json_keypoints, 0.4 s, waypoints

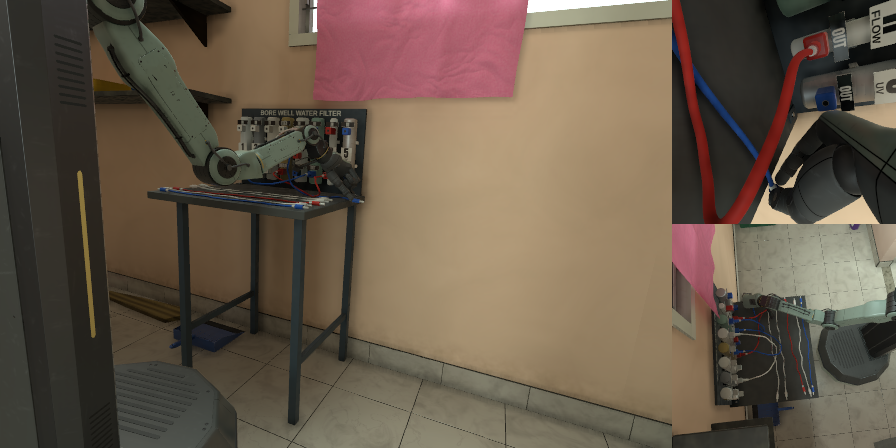R 692 -396 737, -8 -61 -79, 99 -14 0, 0, tips 20 44 148, 22 69 150, 8 53 90, -13 48 80. Base. Camera -565 -648 887, 95 23 -20, 24 -97 5
{"arm": {"points": [701.7, -322.7, 831.8, 682.0, -394.2, 736.9, 701.8, -396.9, 737.0], "thumb": [19.7, 43.8, 148.4], "index": [21.6, 69.3, 150.3], "middle": [7.7, 52.8, 89.6], "ring": [-13.3, 48.3, 79.9]}, "base": [0.0, 0.0, 0.000]}

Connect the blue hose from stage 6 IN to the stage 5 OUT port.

{"arm": {"points": [701.5, -328.3, 833.1, 678.3, -398.0, 737.3, 705.0, -401.7, 737.3], "thumb": [19.7, 36.6, 148.5], "index": [20.6, 75.5, 150.3], "middle": [7.7, 52.7, 89.7], "ring": [-13.3, 48.2, 80.1]}, "base": [-0.1, 0.0, 0.000]}
